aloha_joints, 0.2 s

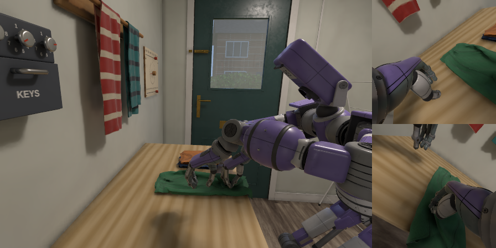R joints 105 21 -84 122 38 -99 94, 460 35 32, 0 5 -100, 100 1 0, 0, tips 15 49 120, 23 54 124, 3 55 124, -13 52 121. L joints 126 54 -90 104 72 -61 45, 591 173 113, -2 -10 -100, -98 21 0, 28, tips 15 -26 124, 21 -68 125, 4 -68 125, -13 -69 122. Torso joints 336. Base. Camera 615 787 449, 5 -98 -21, -100 -6 2
[2.199, 0.945, -1.566, 1.813, 1.258, -1.061, 0.783, 0.29, 0.015, -0.026, 0.124, 0.021, -0.068, 0.125, 0.004, -0.068, 0.125, -0.013, -0.069, 0.122, 1.839, 0.371, -1.468, 2.123, 0.668, -1.725, 1.634, 0.00, 0.015, 0.049, 0.120, 0.023, 0.054, 0.124, 0.003, 0.055, 0.124, -0.013, 0.052, 0.121, 0.336, 0.000, 0.000, 0.000]

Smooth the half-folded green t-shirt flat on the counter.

[2.199, 0.945, -1.566, 1.813, 1.258, -1.061, 0.783, 0.29, 0.015, -0.025, 0.124, 0.021, -0.068, 0.125, 0.004, -0.068, 0.125, -0.013, -0.068, 0.122, 1.833, 0.371, -1.473, 2.122, 0.660, -1.722, 1.636, 0.00, 0.018, 0.062, 0.114, 0.021, 0.043, 0.120, 0.004, 0.049, 0.121, -0.013, 0.053, 0.121, 0.336, 0.000, 0.000, 0.000]
